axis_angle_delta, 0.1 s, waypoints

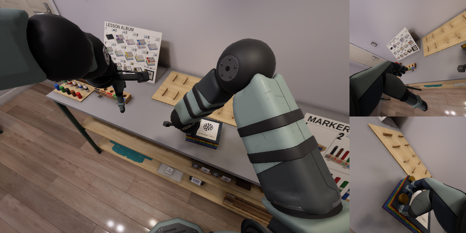R 508 -171 869, -1 0 -100, 81 -58 0, 27, tips 9 19 104, 21 59 105, 5 59 105, -9 34 51. L 476 62 1152, 0 0 -100, -100 0 0, 81, tips 13 10 103, 18 -89 104, 3 -89 105, -11 -90 102. Base. Camera 130 -15 1457, 62 -13 -77, -21 -98 0

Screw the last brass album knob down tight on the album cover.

right position: -0.1 -0.1 0.0; rotation: -0.01 0.55 -0.84 0.7; gripper: 2.8; thumb: 0.3 0.0 0.1; index: 0.0 0.0 0.0; middle: 0.0 0.1 0.1; ring: 0.0 -0.1 0.5
left position: 0.0 0.0 0.0; rotation: 0.27 -0.96 -0.09 0.1
base: 0.0 0.0 0.0
